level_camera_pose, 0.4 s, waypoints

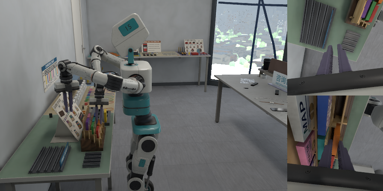R -311 730 1662, -1 94 -33, 100 4 8, 15. L -433 542 1411, -1 100 1, 86 1 50, 14. Base. Camera 864, 0 31 95, 100 0 0
R422683665499594467600504508015 L392635603499600501586501550014 B500500500

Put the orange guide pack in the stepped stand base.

R422683666499594466600504509000 L392635603499600501586501551014
